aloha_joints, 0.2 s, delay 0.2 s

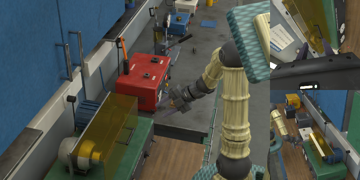R joints 63 12 0 136 78 51 -31, 376 -243 1329, 77 17 -61, -64 16 -75, 46. Torso joints 925. Camera 114 939 2256, 25 -79 -56, -95 -30 -2
[1.092, 0.203, -0.004, 2.368, 1.364, 0.894, -0.538, 0.42, 0.925]

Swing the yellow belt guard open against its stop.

[1.057, 0.397, 0.136, 2.397, 1.619, 0.804, -0.941, 0.42, 0.925]
